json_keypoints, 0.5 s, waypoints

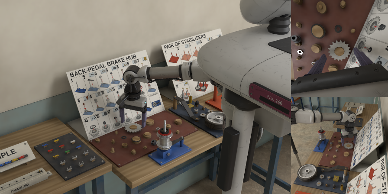R 826 16 40, 0 -1 -100, 82 58 0, 87. Camera -443 791 948, 74 -49 -47, -55 -84 1
{"arm": {"points": [826.2, 16.7, 160.3, 782.6, -14.9, 40.5, 870.1, 46.7, 40.2]}}

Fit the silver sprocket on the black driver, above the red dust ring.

{"arm": {"points": [826.6, 15.6, 139.6, 782.4, -15.4, 19.9, 869.9, 46.2, 19.4]}}
